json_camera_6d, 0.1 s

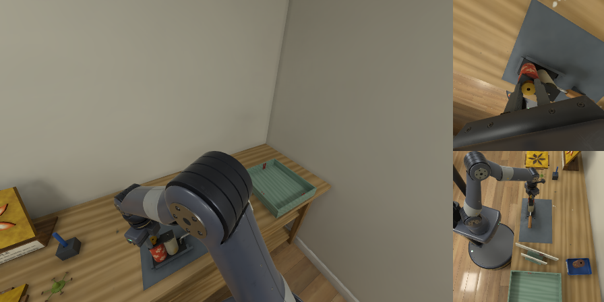R -268 325 551, 0 84 54, 31 -52 80, 26. Base. Camera 1529, 0 -84 -55
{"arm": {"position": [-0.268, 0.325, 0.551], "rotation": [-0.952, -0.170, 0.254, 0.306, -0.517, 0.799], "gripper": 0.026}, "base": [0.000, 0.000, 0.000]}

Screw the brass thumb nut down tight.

{"arm": {"position": [-0.268, 0.324, 0.551], "rotation": [-0.950, -0.174, 0.260, 0.312, -0.516, 0.798], "gripper": 0.014}, "base": [0.000, 0.000, 0.000]}
